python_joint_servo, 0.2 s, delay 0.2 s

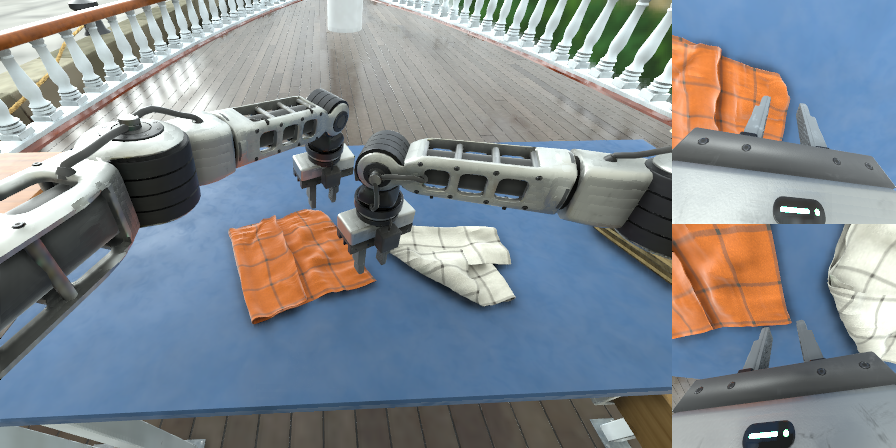R joints 80 21 -92 92 -100 85 44, 439 -47 861, 0 0 -100, 47 -88 0, 35. L joints 83 -2 -97 35 83 -77 -113, 609 51 861, 13 7 -99, 47 -88 0, 37. Torso joints 397. Base. Head 2 45. Camera 121 3 1272, 71 3 -71, 4 -100 0
right.servo_j([1.388, 0.373, -1.600, 1.612, -1.747, 1.486, 0.760])
right.gripper.move(0.035)
left.servo_j([1.452, -0.031, -1.687, 0.618, 1.456, -1.351, -1.973])
left.gripper.move(0.037)
torso.move(0.397)
base.move(0.000, 0.000, 0.000)
head.move(0.036, 0.787)

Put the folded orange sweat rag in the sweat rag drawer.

right.servo_j([1.365, 0.370, -1.614, 1.599, -1.769, 1.462, 0.757])
left.servo_j([1.424, -0.052, -1.686, 0.573, 1.447, -1.330, -1.993])
